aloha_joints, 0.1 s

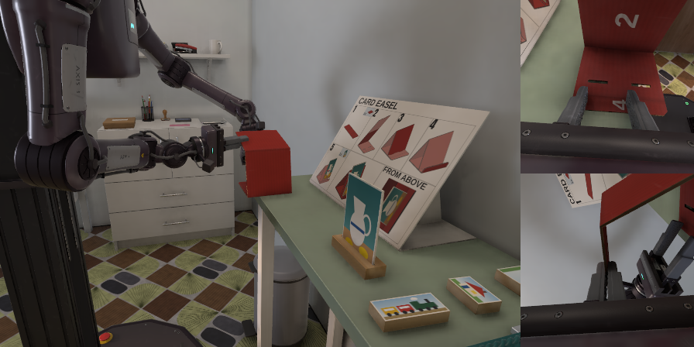R joints -8 5 -71 90 55 13 -75, 393 110 141, 96 27 7, 0 23 -97, 2. L joints 38 47 -67 72 -48 32 -167, 465 140 18, 2 -85 -53, -100 -3 0, 50. Torso joints 795. Base. Camera 216 -767 328, 24 92 -30, 97 -25 1
[0.665, 0.826, -1.166, 1.252, -0.845, 0.566, -2.914, 0.46, -0.148, 0.093, -1.231, 1.576, 0.966, 0.234, -1.302, 0.02, 0.795, 0.000, 0.000, 0.000]

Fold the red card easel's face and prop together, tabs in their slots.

[0.665, 0.824, -1.168, 1.251, -0.847, 0.559, -2.911, 0.46, -0.123, 0.111, -1.259, 1.576, 0.984, 0.143, -1.511, 0.00, 0.795, 0.000, 0.000, 0.000]
